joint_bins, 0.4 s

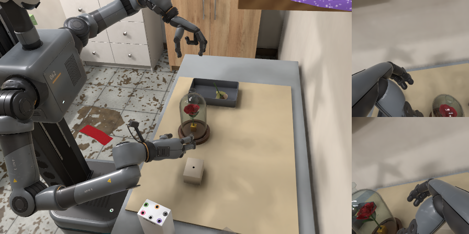R joints 5 37 -3 108 -109 46 -146, 561 -124 146, 16 84 -53, 99 -14 6, 60, tips 17 8 123, 27 85 124, 6 85 124, -13 41 66. L joints 62 76 -33 107 -100 72 -116, 569 133 327, 9 -44 -89, -98 -17 -1, 60, tips 17 -9 124, 27 -85 125, 6 -85 125, -13 -40 67. Torso joints 542. Base. Camera 711 -753 869, -17 70 -69, 98 17 -8

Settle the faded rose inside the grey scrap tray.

128 128 128 128 128 128 129 161 128 128 128 128 128 128 128 128 128 128 128 128 159 154 79 132 149 96 130 135 128 122 128 127 133 128 128 133 128 128 128 128 128 128 128 128
